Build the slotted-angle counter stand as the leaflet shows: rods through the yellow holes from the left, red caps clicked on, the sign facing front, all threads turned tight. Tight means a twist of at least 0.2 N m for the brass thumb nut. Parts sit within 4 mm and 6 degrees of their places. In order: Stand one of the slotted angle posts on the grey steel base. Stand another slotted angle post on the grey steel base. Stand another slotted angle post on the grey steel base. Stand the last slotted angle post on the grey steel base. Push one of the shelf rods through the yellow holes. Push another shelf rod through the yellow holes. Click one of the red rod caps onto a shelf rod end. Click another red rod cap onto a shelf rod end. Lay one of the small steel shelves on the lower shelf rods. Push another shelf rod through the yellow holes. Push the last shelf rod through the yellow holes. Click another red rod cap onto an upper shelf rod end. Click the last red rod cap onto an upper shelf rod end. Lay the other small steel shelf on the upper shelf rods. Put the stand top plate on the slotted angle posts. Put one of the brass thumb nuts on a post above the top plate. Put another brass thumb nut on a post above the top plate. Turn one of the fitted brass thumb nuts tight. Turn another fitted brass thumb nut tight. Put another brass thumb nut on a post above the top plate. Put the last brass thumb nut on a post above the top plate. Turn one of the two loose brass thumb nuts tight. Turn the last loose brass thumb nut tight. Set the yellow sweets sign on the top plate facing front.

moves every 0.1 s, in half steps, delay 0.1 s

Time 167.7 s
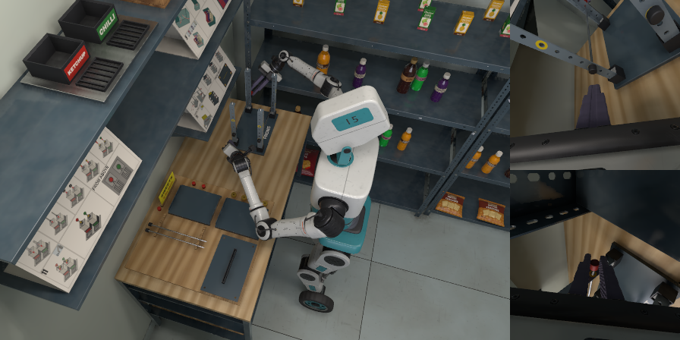C557 R496909640432568472573564478017e595865605 L471909557476548585568570479000e516899434

R497500494 L506500519
R497500492 L506502521
R499500490 L504502518
R499500490
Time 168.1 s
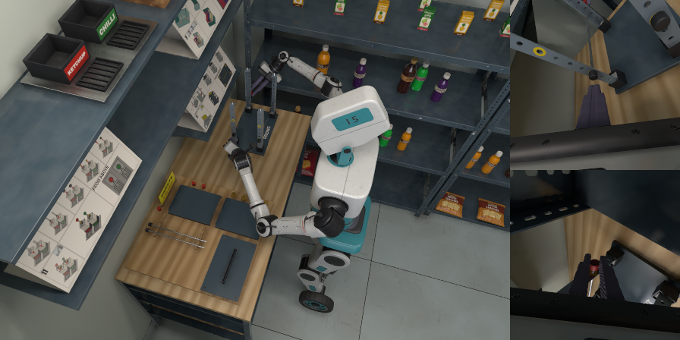C557 R496909638432568472573564477017e596865605 L472909562476548585568570479000e516898438

R497500490
R497500490
R497500492
hold
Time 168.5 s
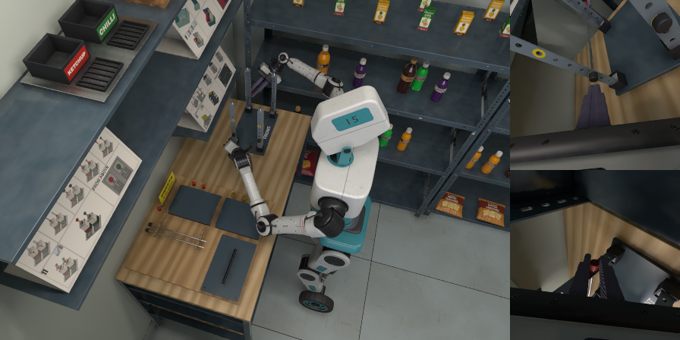C557 R495909636432568472573564477017e597866605 L472909562476548585568570479000e516898438

hold
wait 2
L503500508
R500500498 L504500516
R500500496 L504498516
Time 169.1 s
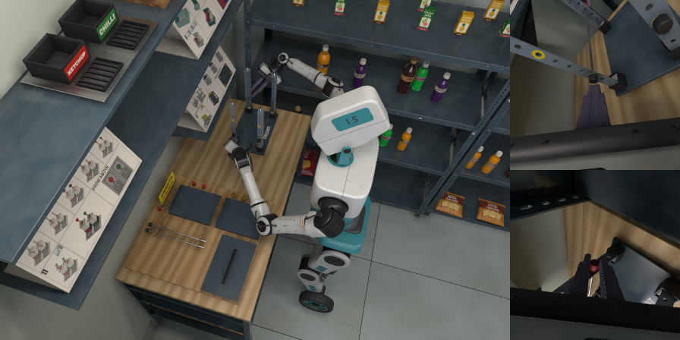C557 R495909636432568471573564477017e597866605 L473909563476548585568570479000e517897440

R499500494 L503500512
R497500492 L503500510
R497500488 L505498514
R494500485 L508498517
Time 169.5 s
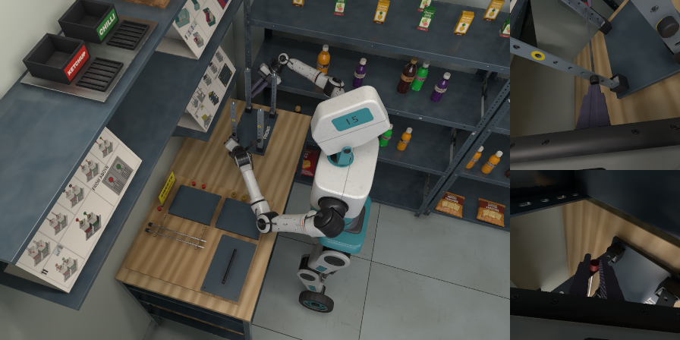C557 R495909635432568473573564477017e598866605 L472909565476548584568570480000e517897441

R492500479 L512498519
L514496521
L514494519
R492502485 L511494513504504500500
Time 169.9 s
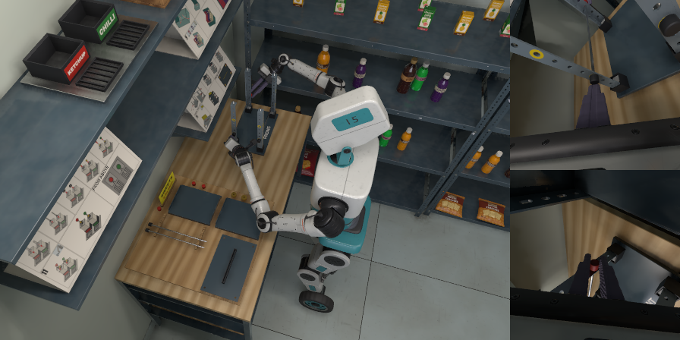C557 R495909635432568474573564477017e599865606 L472910565475549584568570479000e517896442

R495502488 L511494505
R495500494 L506498497
R498500500 L501498492
R500500504 L497500486
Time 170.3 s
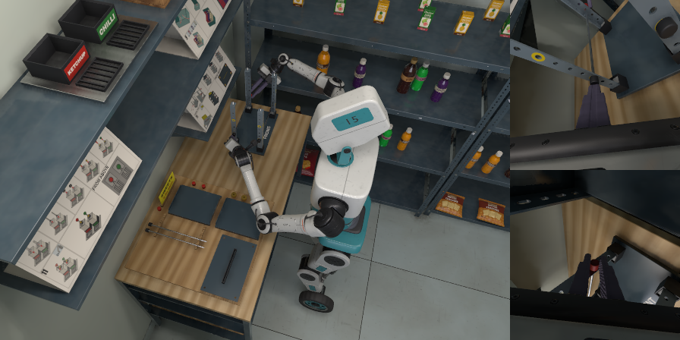C557 R495909635432568471573564477017e598866605 L473909564476547585568571480000e517897440

R503500508 L494500481
R503500508 L494500479
R503500512 L494500481e501510486
hold
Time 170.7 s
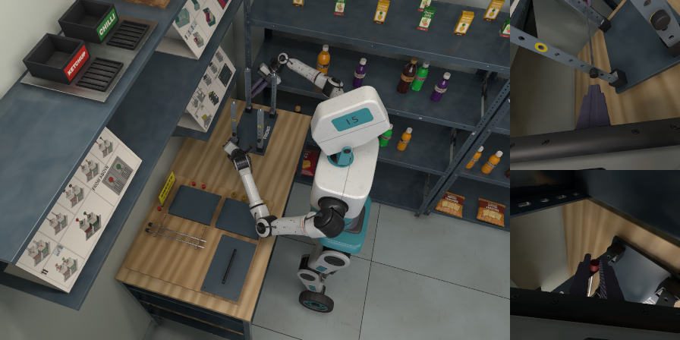C557 R495909635432567471574564477017e596866605 L471909559476547585568571480000e516898436

hold
L500500500
hold
hold
R503498506
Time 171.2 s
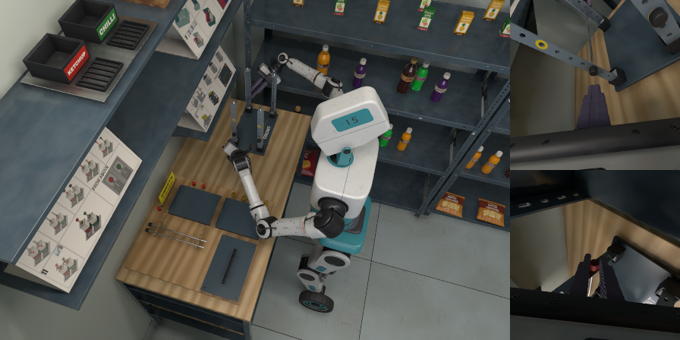C557 R495909635432567470574564477017e596866605 L471909559476547585568571480000e516899436

R502498502502502500515
R502500502
hold
R500500502
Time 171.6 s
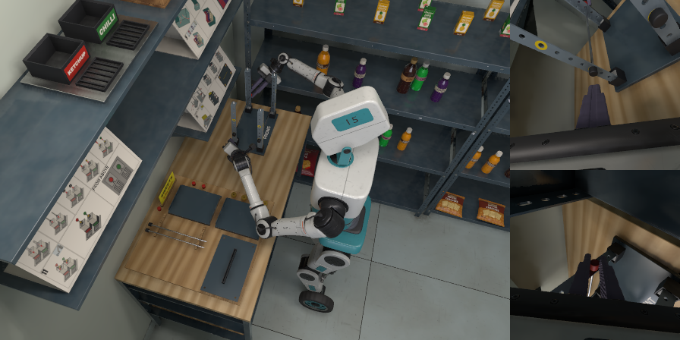C557 R495909635432568471573564477017e597866605 L471909559476547585568571479000e516899436

hold
hold
hold
hold
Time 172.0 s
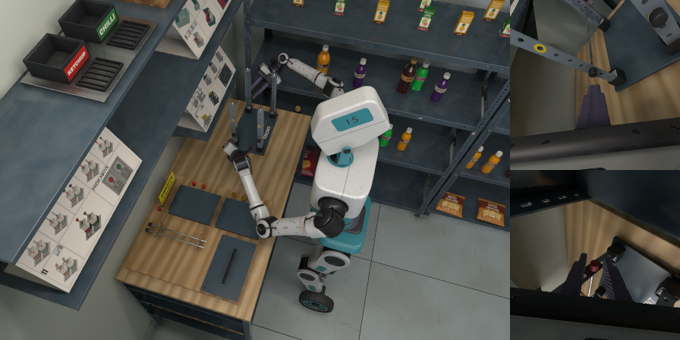C557 R495909635432568472573564477032e597866605 L471909559476547585568571479000e516899436

R504498502
R517480512502502500500
R531462523508504497500
R523458526519506492500
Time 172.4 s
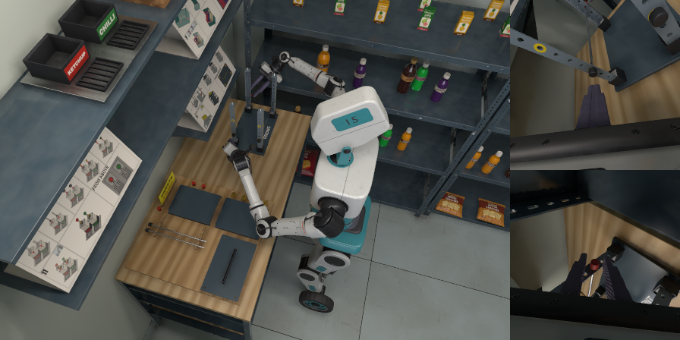C557 R498904638432569475574564478032e601863606 L471909559477547585568570479000e516899436

R506462521527510489500
R496460519531512489500
R496458519533512488500
R496454517533512488500
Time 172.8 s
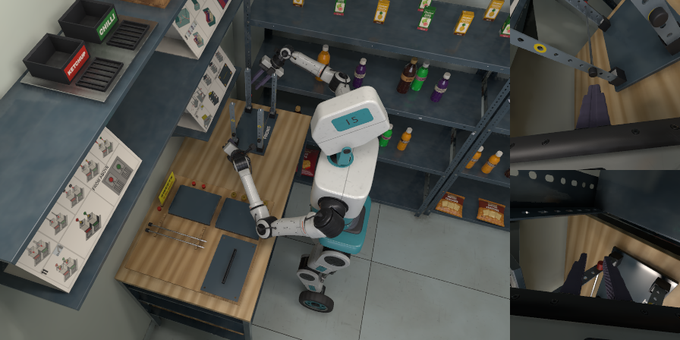C557 R499895643438578497578561486032e605858608 L471909559476547585568571480000e516899436

R497450514533512488500
R497444514533510488500
R499436512533510488500
R499424506533508490500
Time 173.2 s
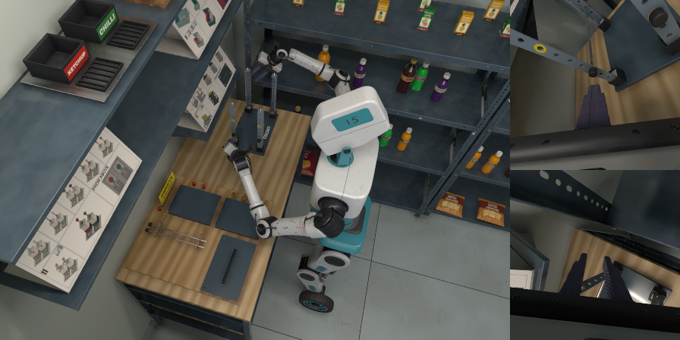C557 R499883646446581523582557494032e602854608 L471909559476547585568571480000e516899436

R498414496533506492500
R496406482530500497500e484474500
R495404468526494501500
R493406452519486506500
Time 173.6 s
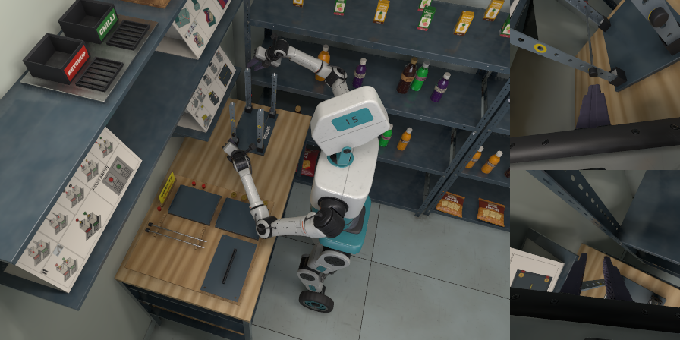C557 R498862642448575541583555507032e598849608 L471909559476547585568571480000e516898436

R489414437509480509500
R488424425503476512500
R485436413499472514500
R484460409493468513500
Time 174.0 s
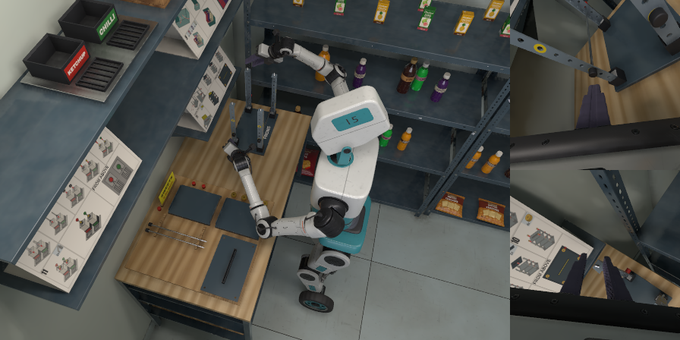C557 R495845626435567534575561524032e597846608 L471909559476547585568571479000e516898436

R482490407487468509500
R481530416484470502500
R480566426485474494500
R486588441487480487500
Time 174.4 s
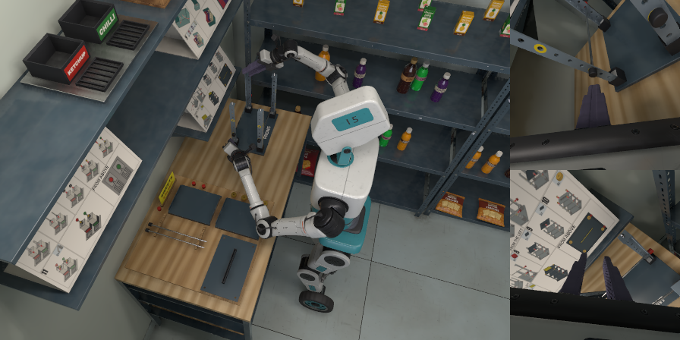C557 R491850607428569512568565534032e599849608 L471909559476547585568571479000e516898436

R493592448488484485500
R496560442490482497500
R495526432487476513500
R487528435486474522500
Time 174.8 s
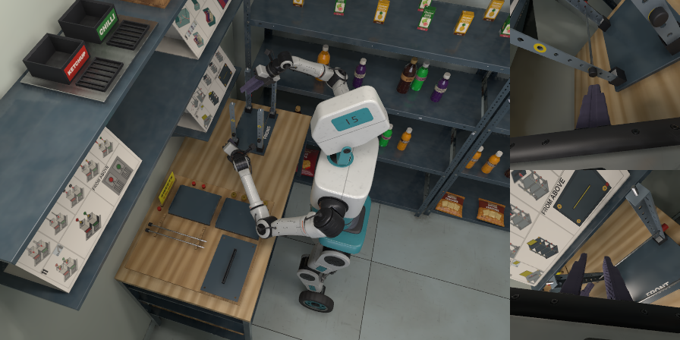C557 R489863594428570495563567538032e602853608 L471909559477547585568570479000e516898436

R481542450488478521500
R485530473493486513500
hold
R500498498498500502500
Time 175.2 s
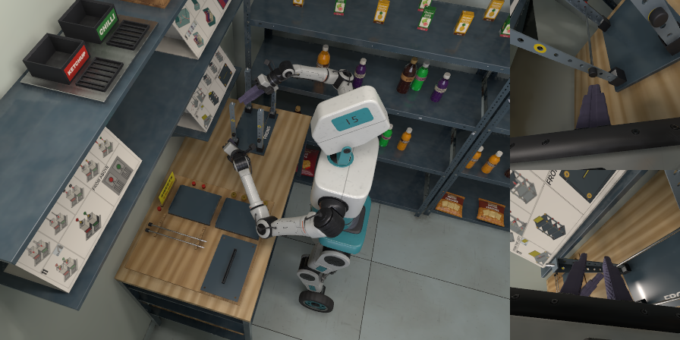C557 R486869587423562484552575541032e608855608 L471909559476547585568570479000e516898436

R500500500
hold
hold
hold
B495500500
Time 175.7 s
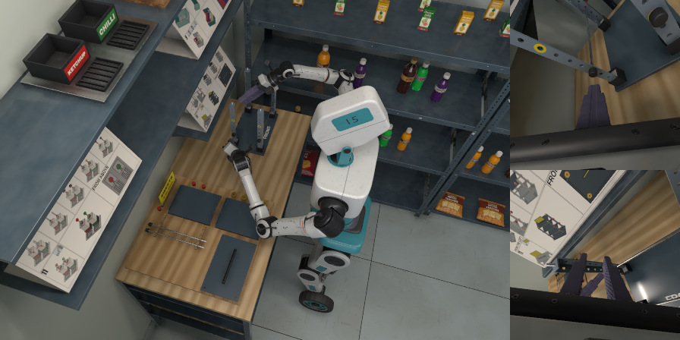C557 R486869587422561484551576540032e608855608 L471909559476547585568571479000e516898436

B483500500
B468500500
B458500500
B459500500
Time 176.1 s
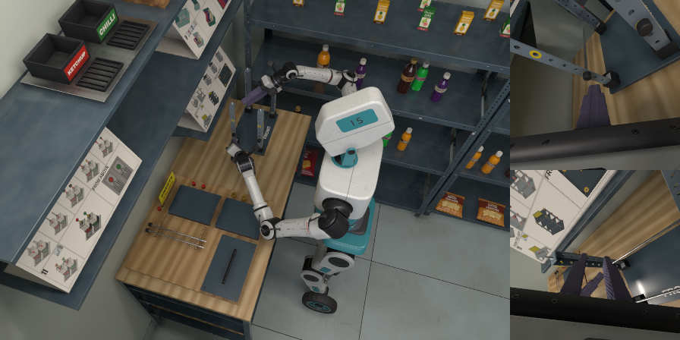C557 R495870584423561483551576540032e620855604 L480909556477547585568570479000e528898432

B469500500
B486500500
hold
hold
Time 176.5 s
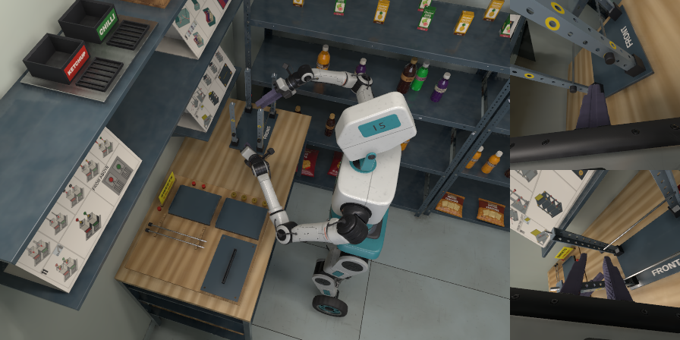C557 R507869580422561484551576540032e628855602 L492908553476547585568571480000e536899430

hold
hold
hold
hold
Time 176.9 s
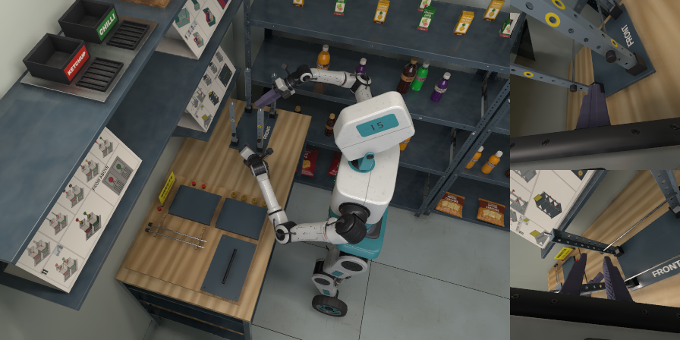C557 R506869580422561484551576540032e627855602 L491909553476547585568571480000e536898430

R479470472508488503494 L479460488
R460438444515474506500 L457420478
R457424434517470506500 L447406473
R465424435515468506500 L449408473
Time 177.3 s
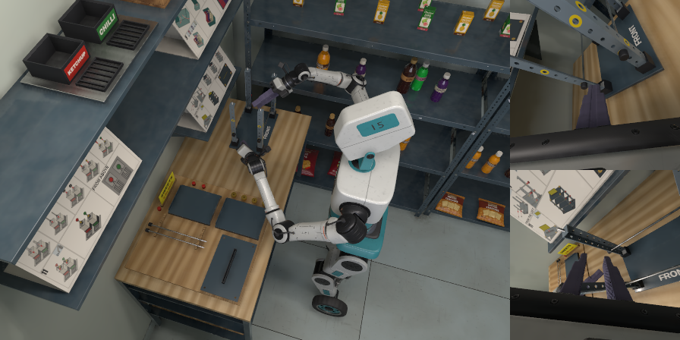C557 R500860572423560478543574551026e614856600 L485898550476547585568571480000e529891429

R475438432515468508500 L451406475
R482462423515468510500 L453412477e470448505
R487494417515470510500 L464432482e481460506
R497520414515470512500 L479456488
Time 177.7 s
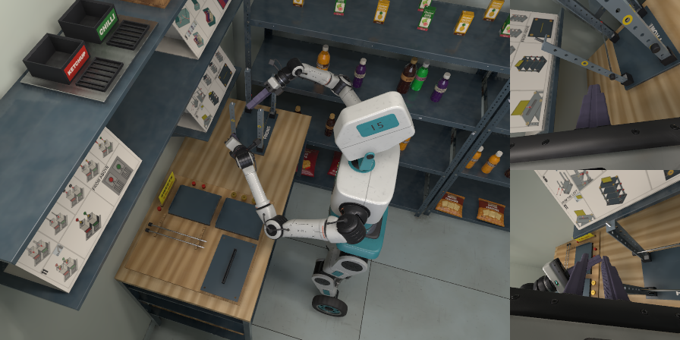C557 R495849556426559467524569569026e601855597 L474878544477547585568570479000e523880429

R513538414514470515500 L489480495
R527550415512472515500
R536560422510474515500 L500500500
R535568430508476515500
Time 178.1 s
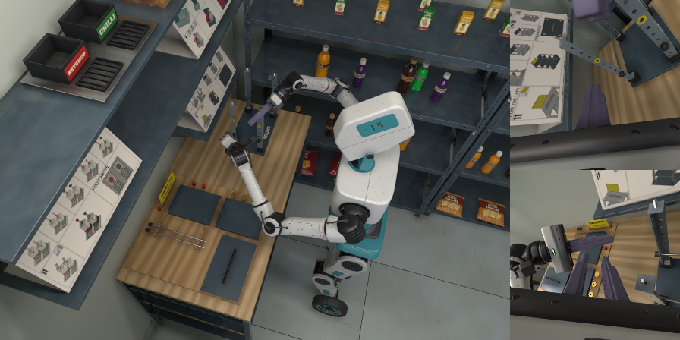C557 R498859537429555457500562578026e604861597 L472874543477547585568570479000e522878430

R524572437506476519500
R510572443505476526500
R496576446505478528500
R483578450505480528500e508548485
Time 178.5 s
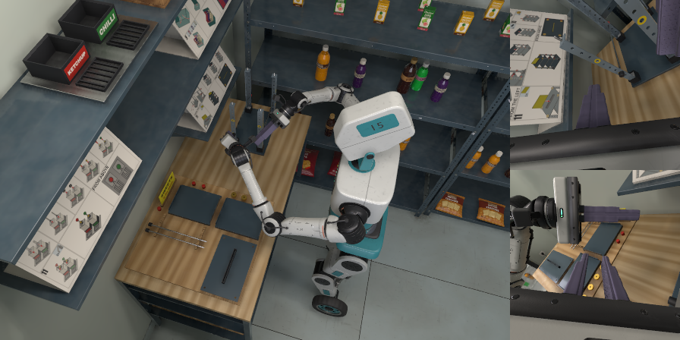C557 R502875523429545447476556580026e611872596 L472874543477547585568570479000e522878429

R467578451505482530500e494550479
R455578454507486529500
R447576455511490527500
R439574458515494525500
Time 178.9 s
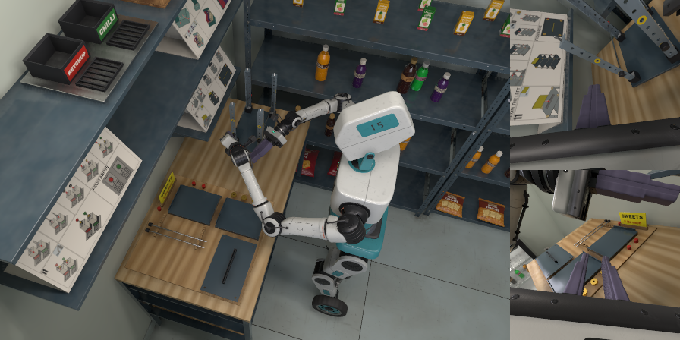C557 R494892512427533440455544578026e606884590 L472874543476547585568570479000e522878429

R430570467516502520500
R421568478518508516500
R413564493519516512500
R408562506521524506500
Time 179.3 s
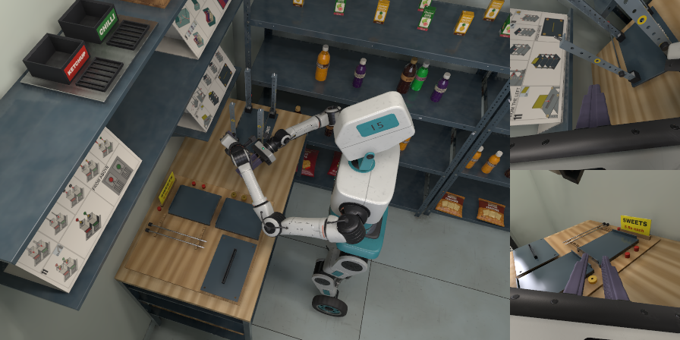C557 R478908506422529445451526583026e596894577 L472874543476547585568571479000e522878429

R405558512523528504500
R403554516523530504500
R409552516524530501500
R417544511524528501500e457530382
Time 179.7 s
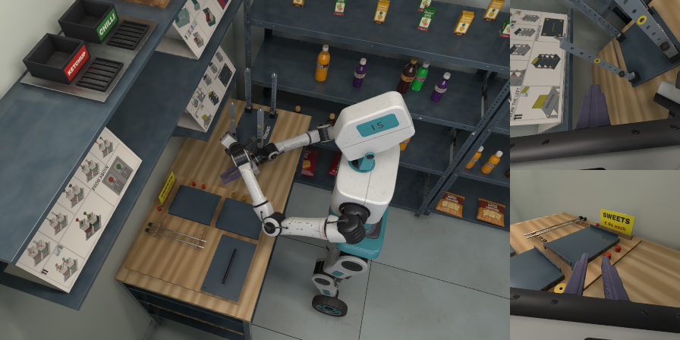C557 R458921508412533466467509594026e585904556 L472874543476547585568571479000e522878429

R448528507514520501500e474522410
R485514506506510497500e494510458
hold
R498498502
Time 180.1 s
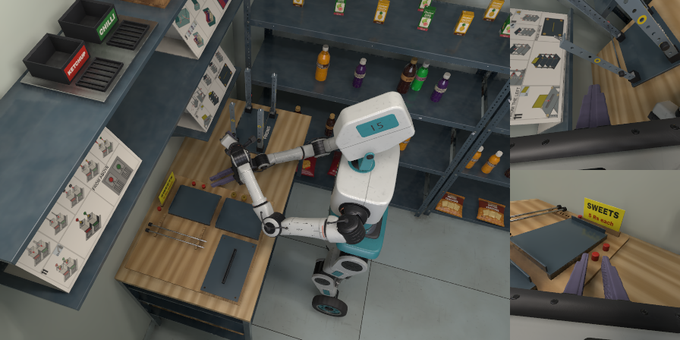C557 R449926509409536479477500597026e582906545 L472874543476547585568571479000e522878429

R498500500
hold
hold
L498500502
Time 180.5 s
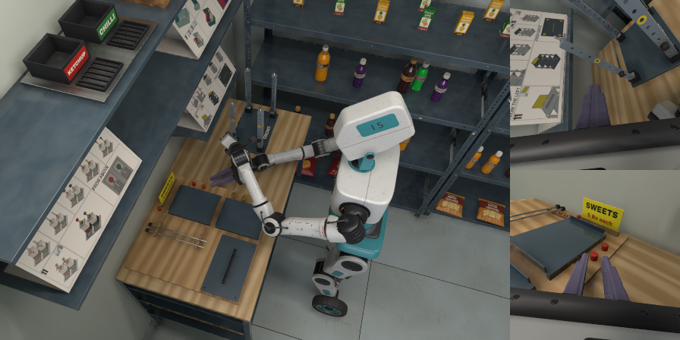C557 R449926509409536479478500598026e582907544 L472874543476547585568571479000e522878429

hold
L500500500
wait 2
R481508496
R463514490
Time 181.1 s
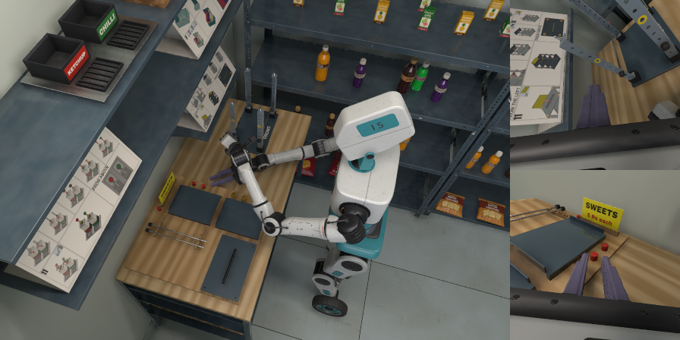C557 R448926509409536479478500598026e580906543 L472874543476547585568571479000e522878430

R461514488
R469514491
R473512495
R475508495
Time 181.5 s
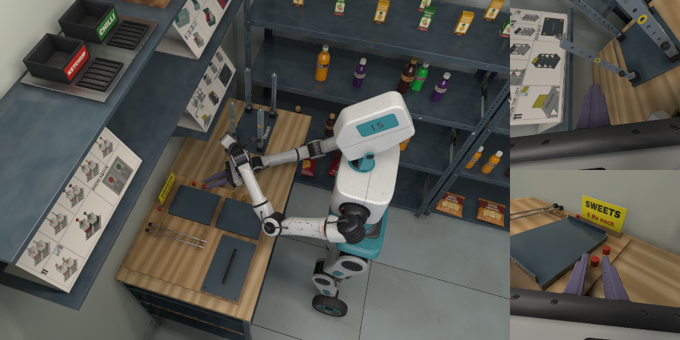C557 R440929506409536479478500598026e573901539 L472874543476547585568571479000e522878430

R486504497
hold
hold
R500500500500500500474
hold
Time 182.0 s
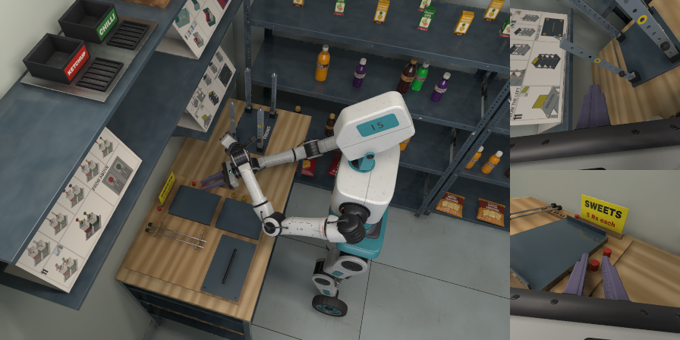C557 R438930506409536479478500598026e572899538 L472874543476547585568571479000e522878430

R500500500
hold
hold
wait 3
R500466500
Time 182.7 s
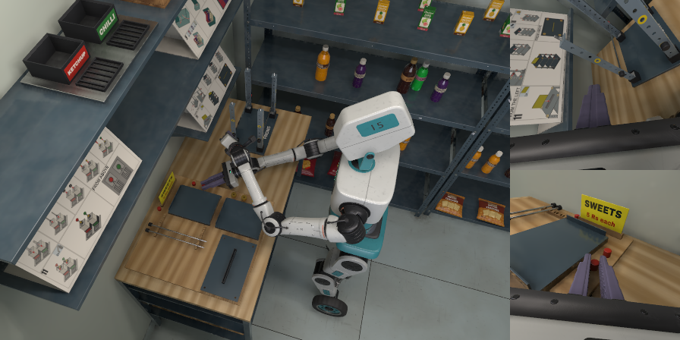C557 R438930506409536479478500598016e572899538 L472874543476547585568571479000e522878430

R506438503498500498500
R532454519489504493500
R562486534479508490500
R584508537475510489500
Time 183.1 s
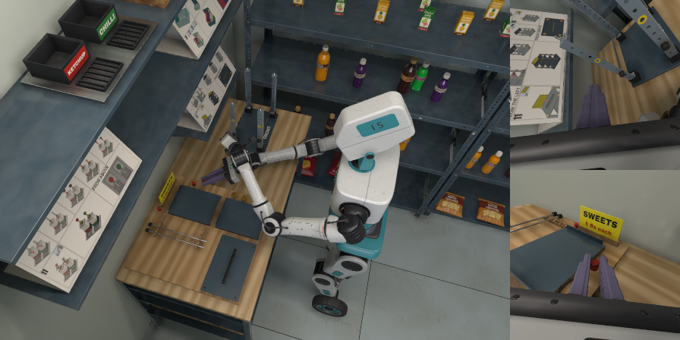C557 R443921509410538479480506598016e578903544 L472874543477547585568571480000e522878429

R596516534472510487500e582550536
R601514528473510489500e588546531
R605508523473510489500e591540523
R605502523475512489500e592534518
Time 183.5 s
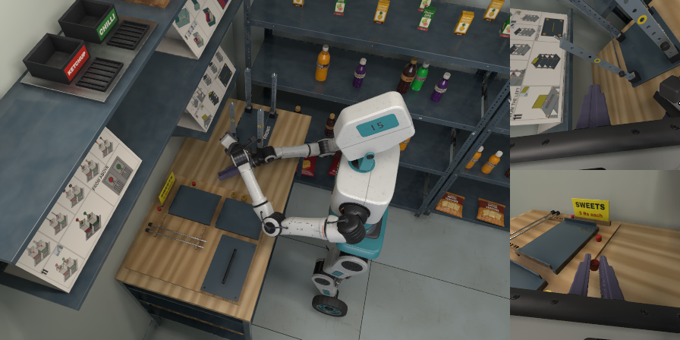C557 R464923516412541478489528596016e597914550 L472874543477547585568570479000e522878430

R603496525475512489500
R599492538476514486500
R592488553478518482500
R585486563478520480500
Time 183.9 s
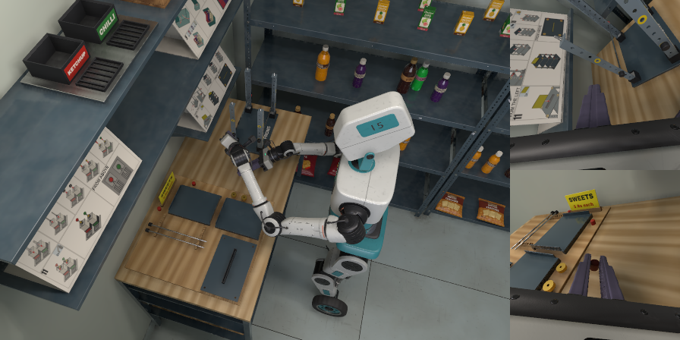C557 R487922523413546479503545589016e615918554 L472874543477547585568570479000e522878430

R578482572480522480500 L504506502
R574478577482524478500 L527532505506506497500
R573476579482526478500 L549558509512512497500
R569476581482526478500 L559570510514514497500
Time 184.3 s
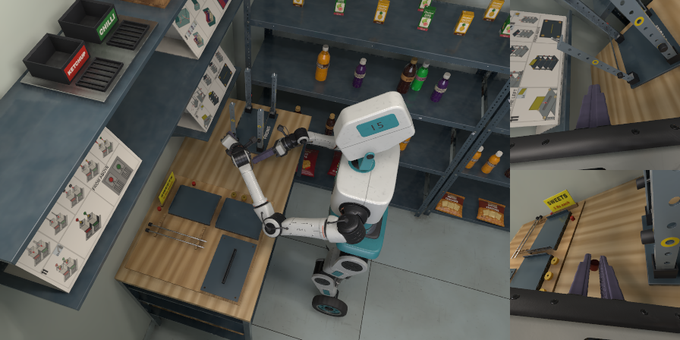C557 R504916539418556486525556579016e625916559 L476879544480545587568570479000e525885427

R567474581480524480500 L562570512514514497500
R563474586480526482500 L562572512514514497500
R558478588480526482500 L562572512514516497500e547558487
R546490594478524480500 L561570510515516494500
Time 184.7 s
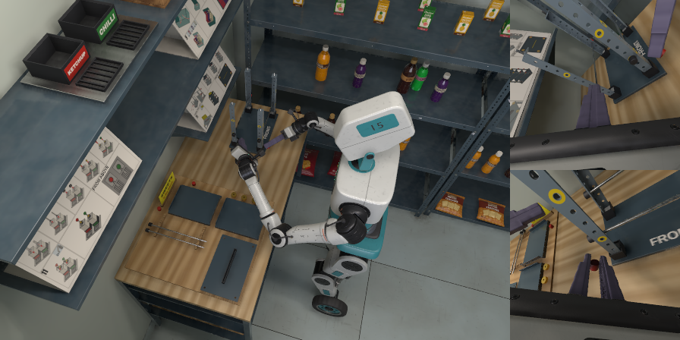C557 R519911557425565492547562563016e630912566 L489895546490536593568571479000e534898423

R537504599476524480500 L559566510514514495500
R537516599476524484500 L545554507510510497500
R539524599478522486500 L531536505508508497500
R539522600480522486500 L516518502
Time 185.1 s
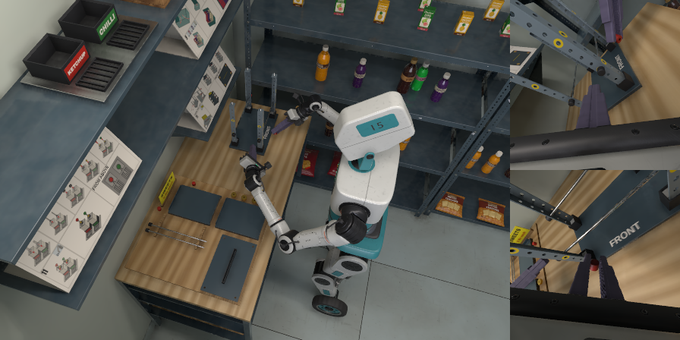C557 R528912579432573492565564541016e632909571 L501908548500527596568571480000e541906422

R537514603484524484500
R537504601486526483500
R539492599484528486500 L500500500
R542482594482530486500e489468533
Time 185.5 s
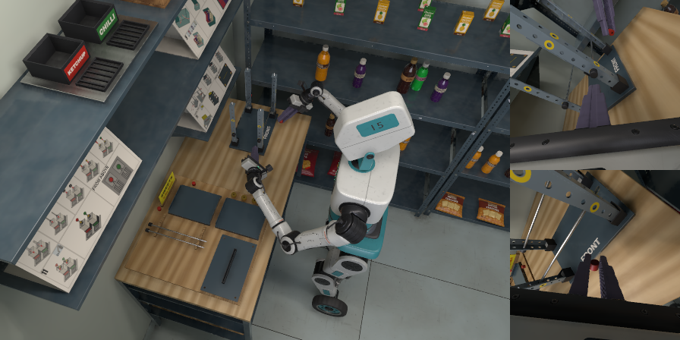C557 R537914601440580493577560520016e632902578 L502909548502526596568570480000e542906422

R541476586482530486500e496456543
R530474579482528486500e501440552
R510478573480524484500e490430553
R474492559478518484500e457432547
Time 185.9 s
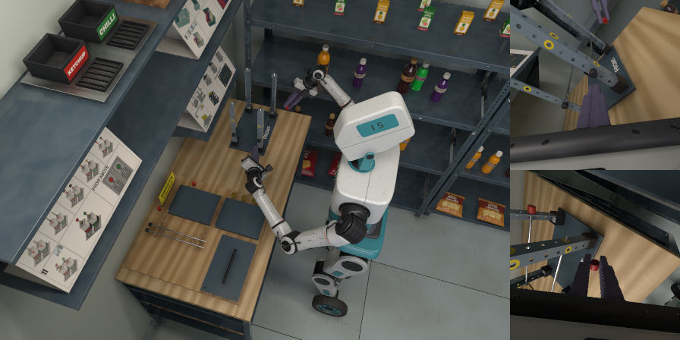C557 R544909620447585493585552493016e631890589 L502909548502526596568570480000e542906422

R442506542478512486500e431436535
R433508531479508488500e420438525
R440502524479506490500e409442514
R451498515479506490500
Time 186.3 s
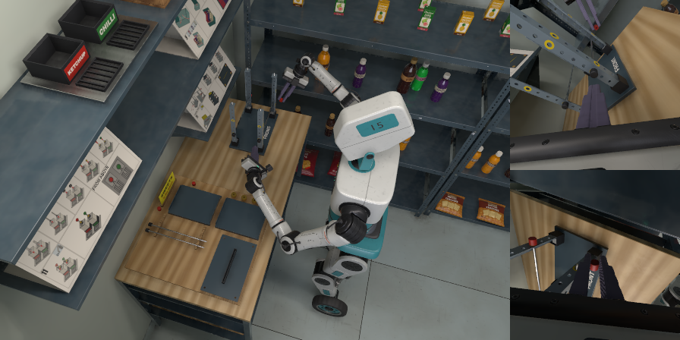C557 R534909629456588481589539477016e612875595 L502909548501527596568570480000e542906422

R470498505
R488500499498500498500
hold
hold
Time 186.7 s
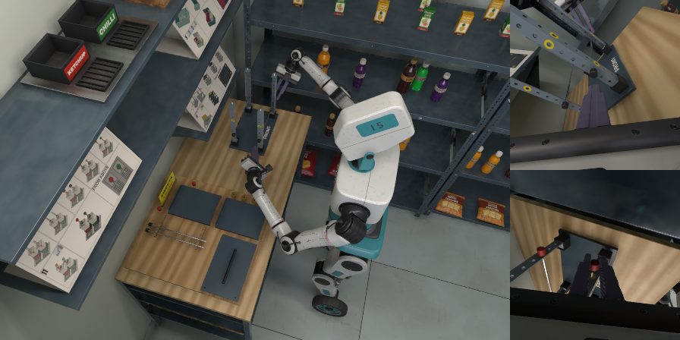C557 R529909631459588474590534472016e605871595 L502909548502526596568570480000e542906422

R496502496 L503500510
R495500492 L506500519
R495500490 L508500521
R495500490 L508500519
